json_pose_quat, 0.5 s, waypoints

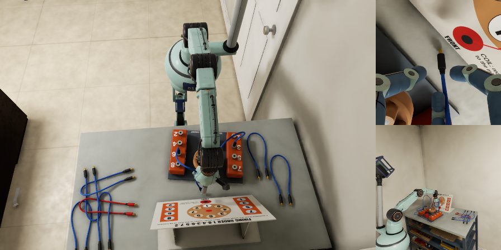R 673 -28 89, 7 -6 -100, 28 -96 7, 34, tips 0 -25 147, 21 12 147, -21 12 147. Base. Camera 1010 -122 1213, -49 4 -87, 8 100 0
{"arm": {"position": [0.673, -0.028, 0.089], "rotation": [0.032, 0.989, 0.142, 0.030], "gripper": 0.034, "thumb": [0.000, -0.025, 0.147], "index": [0.021, 0.012, 0.147], "middle": [-0.021, 0.012, 0.147]}, "base": [0.000, 0.000, 0.000]}

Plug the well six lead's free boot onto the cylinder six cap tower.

{"arm": {"position": [0.666, -0.043, 0.080], "rotation": [0.072, 0.995, 0.063, 0.011], "thumb": [0.000, -0.025, 0.146], "index": [0.021, 0.012, 0.146], "middle": [-0.021, 0.013, 0.146]}}
